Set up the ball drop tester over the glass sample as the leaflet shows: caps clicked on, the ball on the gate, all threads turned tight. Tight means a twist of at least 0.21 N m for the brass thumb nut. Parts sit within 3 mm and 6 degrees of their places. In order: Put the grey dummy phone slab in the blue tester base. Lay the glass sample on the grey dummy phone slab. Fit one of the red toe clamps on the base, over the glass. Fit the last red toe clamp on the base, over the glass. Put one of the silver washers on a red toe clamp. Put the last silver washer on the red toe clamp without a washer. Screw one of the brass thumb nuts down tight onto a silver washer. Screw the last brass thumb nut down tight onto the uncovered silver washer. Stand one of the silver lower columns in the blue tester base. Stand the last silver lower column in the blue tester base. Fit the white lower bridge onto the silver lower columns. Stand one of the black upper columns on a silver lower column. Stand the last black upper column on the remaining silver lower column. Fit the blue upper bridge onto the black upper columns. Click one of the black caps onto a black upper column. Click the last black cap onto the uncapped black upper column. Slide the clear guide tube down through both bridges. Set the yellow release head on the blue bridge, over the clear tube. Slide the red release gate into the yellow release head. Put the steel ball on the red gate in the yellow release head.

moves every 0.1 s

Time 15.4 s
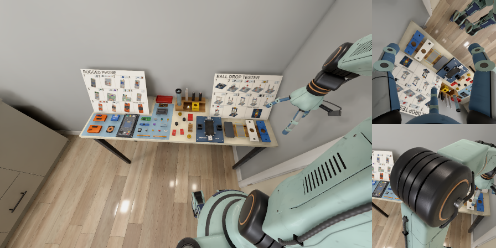C557 R614608327500600501400501490142t500418647i571541647m429541647e566508264

hold
B502503500
B507509500
B514517500
B520524500
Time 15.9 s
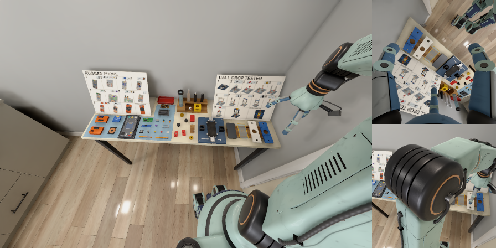C557 R614608327500600501400500490142t500418647i571541647m429541647e567508264

B523528500
B524529500
B522527500
B518522500
B512515500
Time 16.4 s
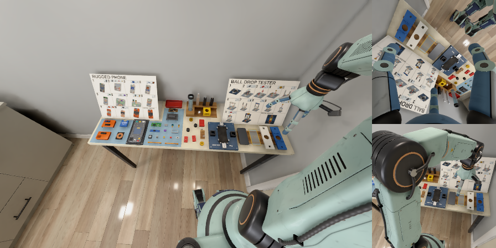C557 R614608326501600501400501490142t500418647i571541647m429541647e568508263

B505506500
hold
hold
hold
hold
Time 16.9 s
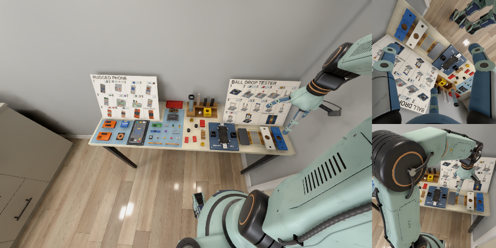C557 R614608327500600501400500490142t500418647i571541647m429541647e566508264

hold
hold
hold
Rt500501499i497498500m503498500
Ri484491505m516491505
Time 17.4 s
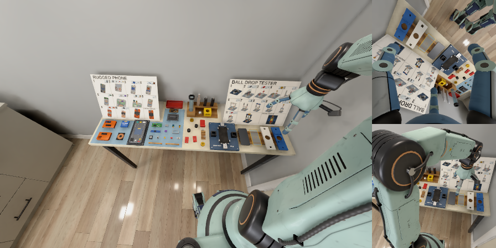C557 R614608327500600501400501490142t500419646i568539647m432539647e566508264

Rt500502500i479488506m521488506
Rt500505500i479488504m521488504
Ri479488502m521488502
Rt500506501i479488500m521488500
Rt500508501i479488498m521488498
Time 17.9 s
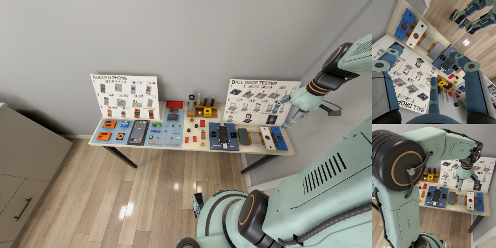C557 R614608327500600501400501490088t500426647i535520652m465520652e566508264

Rt500511500i483490497m517490497
Ri488493496m512493496
Ri492495496m508495496
hold
Rt500501500
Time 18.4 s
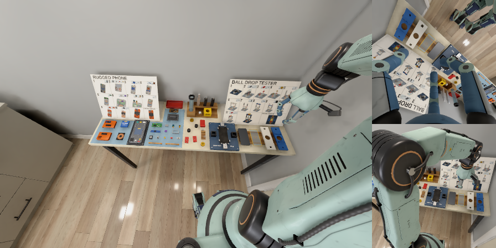C557 R614608327500600501400501490056t500436647i519511647m481511647e566508264

R500501501500503500500
R500509503500518500500
R499518506500534500500
R498527508500544500500
R498532510500549500500
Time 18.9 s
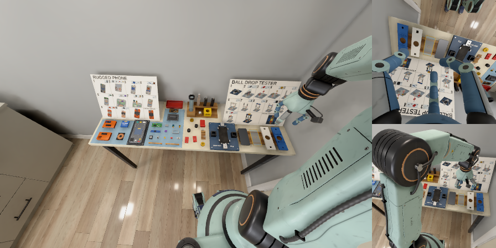C557 R614615329500600501406500534055t500437647i519510647m481510647e568510268

R497534510500551500500
R497533509500550500500
R497534508500551500500
R497534508500551500500
R497533507500551500500
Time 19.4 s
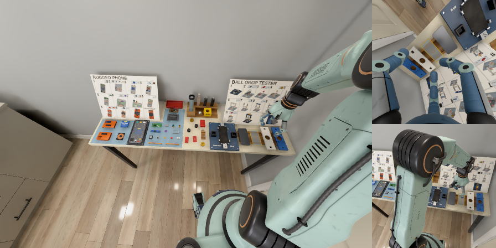C557 R612634334500600500474500597055t500437647i519510647m481510647e574516279

R497533507500551499500
R496533507500551499500
R496534507501551500500
R496535506501551500500
R496536505500552499500
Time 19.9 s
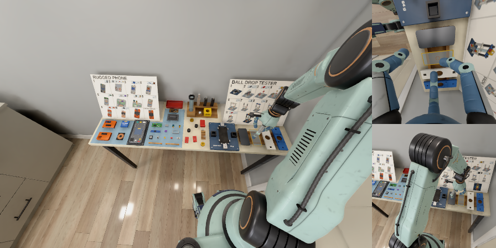C557 R610655338500600500572500569055t500437647i519510647m481510647e579525291

R496536506500552499500
R496536506500550500500
R496531504501544500500
R497524502501536499500
R498513500500520500500
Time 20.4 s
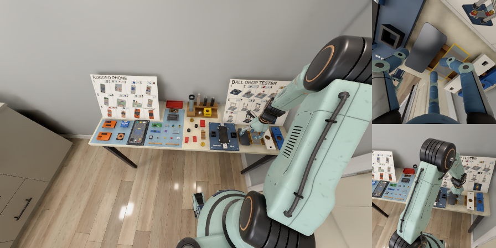C557 R608670340500600500600500500055t500437647i519510647m481510647e583535301

R499504500500507500500
hold
hold
R500509499t500499500
R499519499501500500500
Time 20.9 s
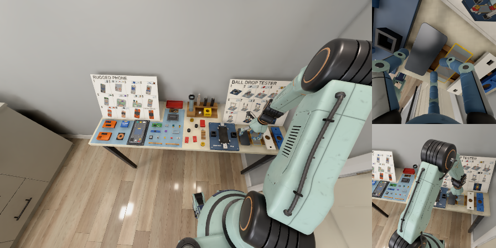C557 R608674340500600500600500493055t500436647i519510647m481510647e583537302

R499520500
R499514499t500499500
R500507499
R500503500t500498501
hold
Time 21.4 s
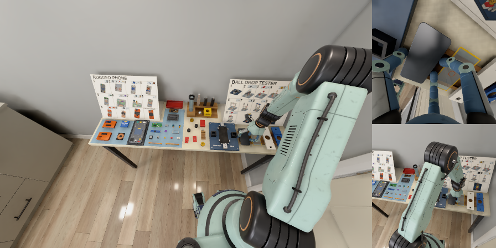C557 R608680340500600501600500493056t500434647i519510647m481510647e585541305

hold
Rt500508500i496498500m504498500
Rt500510500
Rt500510500
Rt500511500i497498499m503498499
Rt500512500i496496498m504496498
